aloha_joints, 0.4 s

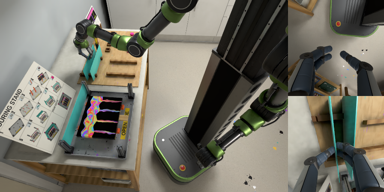R joints 56 28 72 11 -69 159, 428 -705 906, -10 7 -99, -80 59 12, 0, tips 0 -10 146, 12 7 147, -12 7 147. L joints 1 -31 94 -1 -100 -1, 147 223 673, 5 0 -100, -100 0 -5, 20, tips 0 19 145, 12 -18 146, -12 -18 146. Torso joints 687. Base. Camera 564 298 1748, -28 -50 -82, -86 52 -2
[0.020, -0.541, 1.640, -0.012, -1.751, -0.018, 0.16, 0.000, 0.019, 0.145, 0.012, -0.018, 0.146, -0.012, -0.018, 0.146, 0.972, 0.491, 1.251, 0.197, -1.197, 2.781, 0.00, 0.000, -0.010, 0.146, 0.012, 0.007, 0.147, -0.012, 0.007, 0.147, 0.687, 0.000, 0.000, 0.000]

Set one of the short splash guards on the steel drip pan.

[0.022, -0.541, 1.640, -0.013, -1.750, -0.020, 0.16, 0.000, 0.020, 0.146, 0.012, -0.018, 0.147, -0.012, -0.018, 0.147, 0.965, 0.507, 1.391, 0.188, -1.349, 2.810, 0.00, 0.000, 0.022, 0.123, 0.012, -0.020, 0.132, -0.012, -0.017, 0.132, 0.687, 0.000, 0.000, 0.000]
